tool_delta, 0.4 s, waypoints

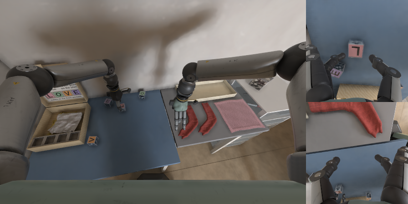R 138 598 367, -6 100 -3, 11 -3 -99, 90, tips 0 -54 145, 23 99 132, 0 53 146, -23 103 129. L -234 654 486, -1 100 -1, 23 -1 -97, 60, tips 0 40 145, 23 -98 133, 0 -37 146, -23 -98 133. Base. Head 0 52. Camera 1546, 0 79 61, 100 0 0

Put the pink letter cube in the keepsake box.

R500500500500500500501t500500500i500504496m500500500r500500500 L501500532501500499502t500501500i500496496m500499500r500493494 B500500500 E500500
